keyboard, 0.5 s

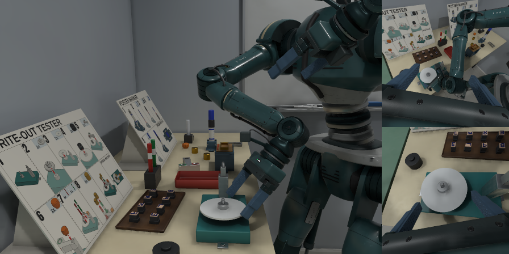R 104 334 719, -63 77 -9, -16 -1 99, 110. L 211 32 684, -54 61 59, 77 6 64, 110. Base. Camera 402, -1 20 98, 100 3 0

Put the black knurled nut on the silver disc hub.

R> a41 r71 w45 i5 e1 l15 x52
